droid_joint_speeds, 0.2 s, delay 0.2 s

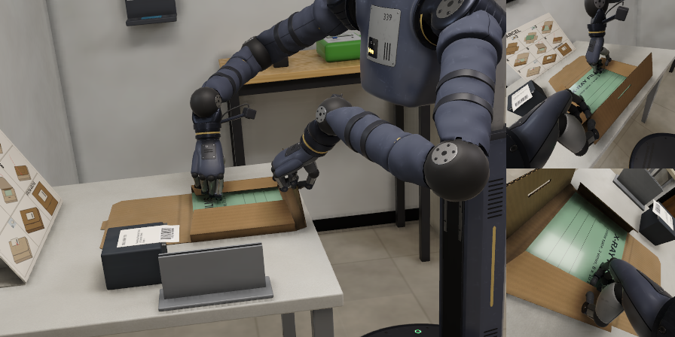R joints 49 52 -71 104 70 -64 -22, 446 -212 9, -10 -30 -95, 33 89 -32, 5, tips 18 33 105, 18 62 108, 6 43 74, -10 40 66, -21 39 59. L joints 42 45 -76 134 33 -61 54, 337 24 76, -16 -22 -96, -80 60 0, 0, tips 20 -39 105, 20 -55 107, 7 -45 63, -10 -43 56, -22 -42 51. Torso joints 696. Camera 812 1284 616, -27 -90 -34, -94 32 -9

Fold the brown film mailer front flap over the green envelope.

[-0.01, 0.00, 0.00, -0.01, 0.00, 0.01, -0.01, 0.88, 0.000, 0.000, 0.000, 0.000, -0.006, 0.000, 0.000, 0.000, 0.000, 0.000, 0.000, 0.000, 0.000, 0.000, 0.000, 0.38, -0.43, -0.08, -0.91, 0.96, -0.24, -0.45, 1.00, 0.000, 0.000, 0.000, 0.000, 0.000, 0.000, 0.000, 0.000, 0.000, 0.000, 0.000, 0.000, 0.000, 0.000, 0.000, 0.004]
